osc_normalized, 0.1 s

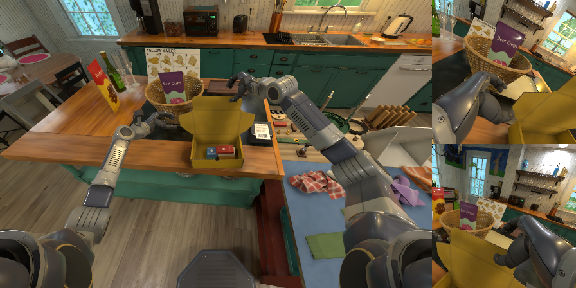R 697 -64 327, 32 52 -79, 90 10 43, 52, tips 15 13 124, 24 80 125, 6 81 126, -10 40 66, -21 39 60. L 689 213 172, 31 -83 -47, -94 -33 -6, 52, tips 15 -14 124, 23 -81 125, 6 -80 125, -10 -40 66, -21 -39 60. Base. Head 0 49. Camera 112 0 677, 65 0 -76, 0 -100 0

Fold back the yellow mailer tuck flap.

[0.001, 0.002, -0.053, 0.000, 0.000, 0.000, -0.09, 0.000, 0.000, 0.000, 0.000, 0.000, 0.000, 0.000, 0.000, 0.000, 0.000, 0.000, 0.000, 0.000, 0.000, 0.000, 0.000, 0.000, 0.000, 0.000, 0.000, 0.000, -0.08, 0.000, 0.000, 0.000, 0.000, 0.000, 0.000, 0.000, 0.000, 0.000, 0.000, 0.000, 0.000, 0.000, 0.000, 0.000, 0.000, 0.000, 0.000, 0.000, 0.000]
